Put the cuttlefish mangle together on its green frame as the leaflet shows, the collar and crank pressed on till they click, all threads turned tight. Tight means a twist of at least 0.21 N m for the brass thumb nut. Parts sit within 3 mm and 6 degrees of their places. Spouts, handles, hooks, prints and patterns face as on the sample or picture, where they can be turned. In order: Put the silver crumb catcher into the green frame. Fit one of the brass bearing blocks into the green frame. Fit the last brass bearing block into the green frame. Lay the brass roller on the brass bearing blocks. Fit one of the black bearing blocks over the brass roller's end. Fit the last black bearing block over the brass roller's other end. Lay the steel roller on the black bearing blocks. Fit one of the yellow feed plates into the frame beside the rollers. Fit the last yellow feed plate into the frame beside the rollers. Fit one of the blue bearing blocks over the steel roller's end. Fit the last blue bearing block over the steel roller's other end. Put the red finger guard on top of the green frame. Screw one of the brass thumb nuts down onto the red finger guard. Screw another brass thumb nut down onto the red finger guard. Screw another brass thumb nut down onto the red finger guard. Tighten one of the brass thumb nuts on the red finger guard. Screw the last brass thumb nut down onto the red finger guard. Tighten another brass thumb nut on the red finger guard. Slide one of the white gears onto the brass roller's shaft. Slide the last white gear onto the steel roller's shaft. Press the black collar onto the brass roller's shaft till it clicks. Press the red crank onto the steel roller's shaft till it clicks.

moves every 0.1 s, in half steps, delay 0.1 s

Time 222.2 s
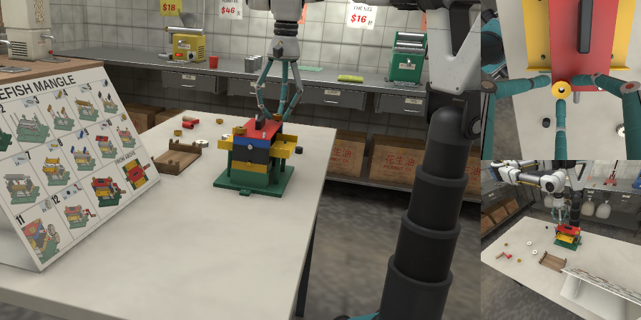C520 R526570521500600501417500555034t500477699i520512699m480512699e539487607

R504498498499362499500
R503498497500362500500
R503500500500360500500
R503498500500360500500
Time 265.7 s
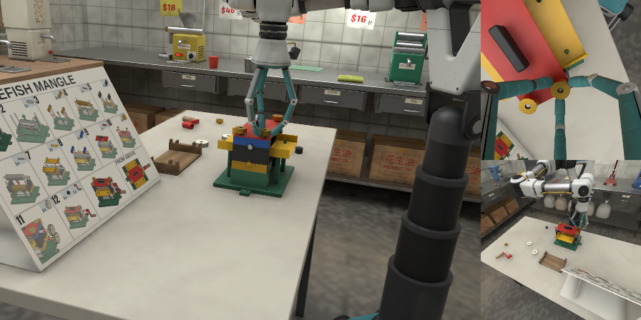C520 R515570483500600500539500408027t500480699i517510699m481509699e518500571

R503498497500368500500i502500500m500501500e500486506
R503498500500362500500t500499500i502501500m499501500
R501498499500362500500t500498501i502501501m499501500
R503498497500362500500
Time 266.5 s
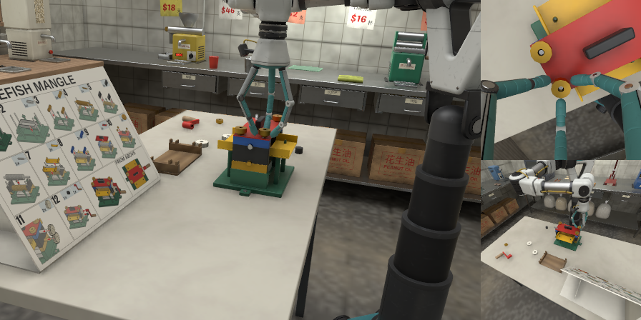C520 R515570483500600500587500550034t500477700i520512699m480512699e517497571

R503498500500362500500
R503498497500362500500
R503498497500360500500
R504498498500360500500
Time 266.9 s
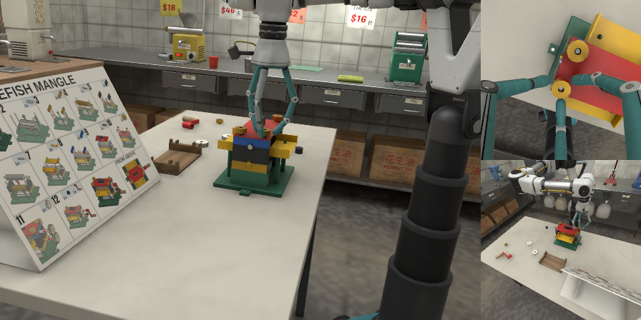C520 R515570483500600501519499598034t500477700i521512699m480512699e517495571

R504498498500360500500
R504496498499362499500
R503496500499362499500e502488507
R503498500500362500500
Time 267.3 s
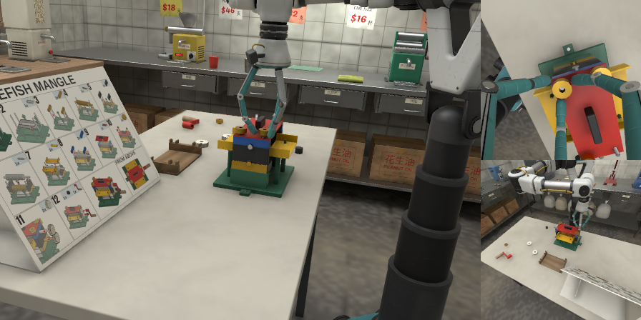C520 R515570483500600500438500578034t500477700i521512699m480512699e517494571

R503498500500360500500
R504498498500360500500
R503496497500362500500
R501498499500362500500
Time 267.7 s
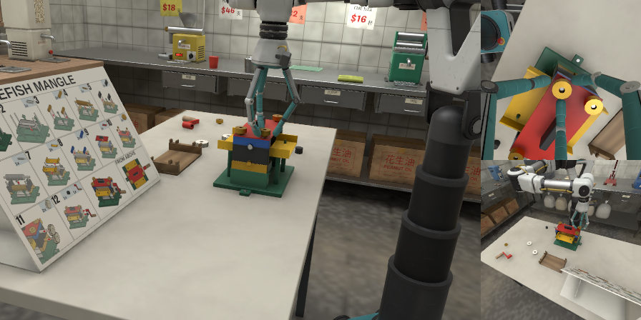C520 R515570483500600500400500504034t500477700i521512699m480512699e517492571

R503498500500362500500
R503498500500360500500e502492507
R503498500500360500500
R504498498500368500500
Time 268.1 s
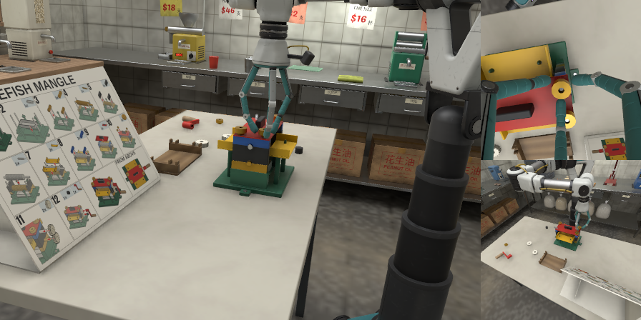C520 R515570483500600500432500426034t500477700i521512699m480512699e517491571

R503498497500408500500
hold
hold
hold
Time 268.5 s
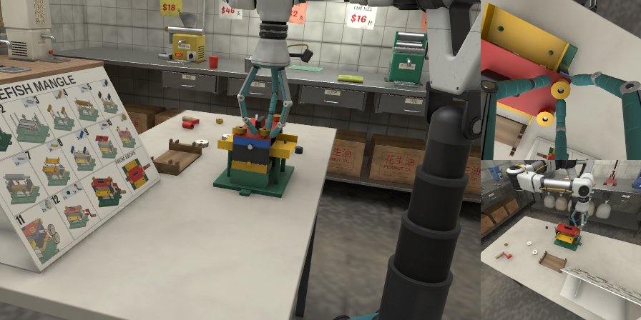C520 R515570483500600500467500406034t500477700i521512699m480512699e517491571

hold
hold
hold
R503500500
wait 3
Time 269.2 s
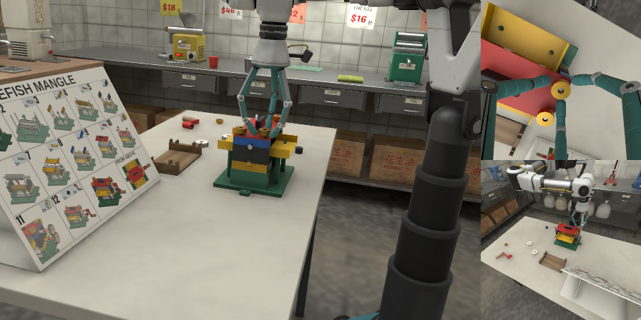C520 R515570483500600500466500406034t500477700i521512699m480512699e517491571

R503498497500502500500t500503500i498499500m502499500
R503498497500506500500t500506500i496498500m504498500
R503498497500510500500i496498500m504498500
R501498499500516500500t500504500i496498500m504498500
R501498499500534500500t500502500i499499500m501499500
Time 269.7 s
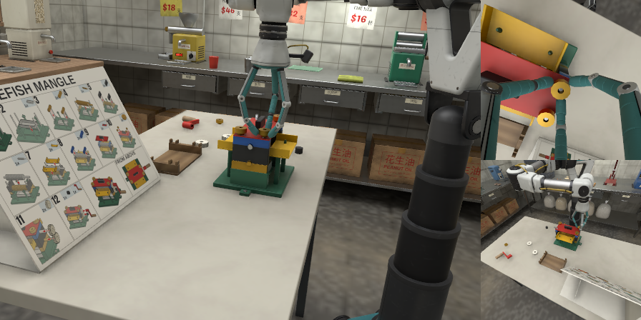C520 R515570483500600500461500408025t500482700i516510699m483510700e517491571

R504498498500556500500t500508497i492496497m508495497
R504498498500590500500t500513495i485492494m514491494e501498501
R504498498501618501500t500516494i482491493m517489493
R503496497501636501500t500514495
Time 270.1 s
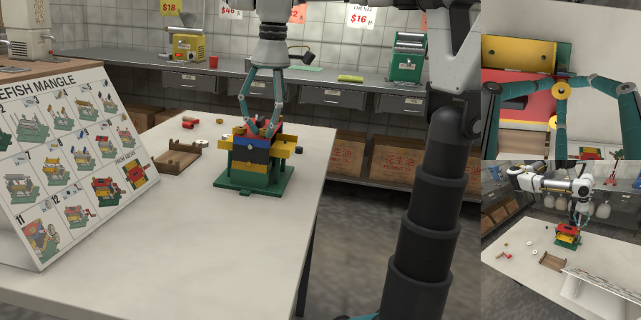C520 R515570483500600500422500437022t500484699i515509699m485510699e517491571

R503496497500642500500
R503496497500644500500m516488494
R501496499500644500500
R503496497501646501500e502504504
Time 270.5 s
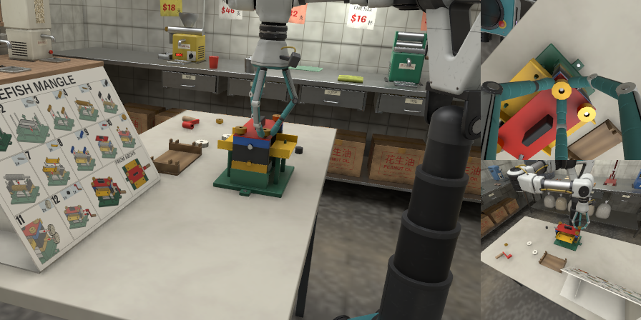C520 R515570483500600500402500520022t500484699i515509699m485510699e517493571

R501496499501646501500
R501498499500646500500
R501498499499644501500
R503496500499644501500
